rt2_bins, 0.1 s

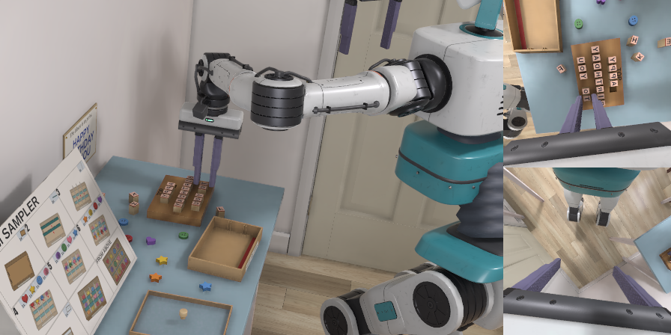R 372 20 295, 0 0 -100, 0 100 0, 128. L 338 478 43, 0 0 -100, 69 73 0, 23. Base. Camera -838 1317 817, 69 -57 -45, -58 -80 12

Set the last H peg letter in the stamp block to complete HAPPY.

0 128 128 128 128 128 128 0 128 133 135 128 129 138 210 128 128 128
